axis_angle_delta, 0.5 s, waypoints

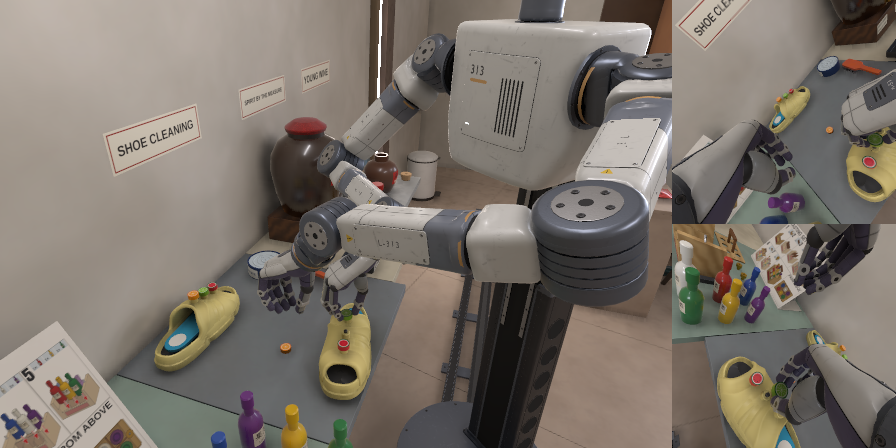R 397 -76 937, 0 0 -100, 98 -17 0, 19, tips 15 28 124, 21 62 126, 4 62 125, -13 56 122, -27 58 110. L 530 -28 1041, 0 0 -100, -36 93 0, 8, tips 15 -35 125, 21 -59 126, 4 -58 125, -13 -59 122, -27 -61 109. Base. Camera 766 564 1522, -43 -78 -45, -88 48 -1

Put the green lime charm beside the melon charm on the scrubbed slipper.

right position: 0.1 -0.1 -2.0; rotation: 0.41 -0.90 -0.17 0.1; gripper: 0.4; thumb: 0.0 0.8 -0.2; index: 0.0 -0.5 -0.1; middle: 0.0 -0.4 -0.1; ring: 0.0 0.0 0.0; little: 0.0 0.0 0.0
left position: 0.0 0.0 0.0; gripper: 0.9; thumb: 0.0 0.0 -0.1; index: 0.0 0.0 0.0; middle: 0.0 0.0 0.1; ring: 0.0 0.0 0.0; little: 0.0 0.0 0.0
base: 0.0 0.0 0.0
